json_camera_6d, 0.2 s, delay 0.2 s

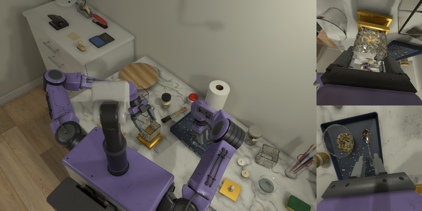R 231 176 1307, 15 77 61, -71 52 -48, 28. L -57 95 1307, 43 83 34, 67 -55 50, 88. Base. Camera 1954, 5 -64 -77
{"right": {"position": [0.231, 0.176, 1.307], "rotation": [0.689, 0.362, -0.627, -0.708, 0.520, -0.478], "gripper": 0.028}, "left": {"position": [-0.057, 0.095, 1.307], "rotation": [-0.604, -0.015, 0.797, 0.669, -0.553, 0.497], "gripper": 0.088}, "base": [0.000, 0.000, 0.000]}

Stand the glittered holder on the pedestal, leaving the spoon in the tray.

{"right": {"position": [0.231, 0.173, 1.305], "rotation": [0.690, 0.362, -0.627, -0.708, 0.520, -0.478], "gripper": 0.028}, "left": {"position": [-0.058, 0.097, 1.308], "rotation": [-0.601, -0.011, 0.799, 0.669, -0.554, 0.495], "gripper": 0.078}, "base": [0.000, 0.000, 0.000]}
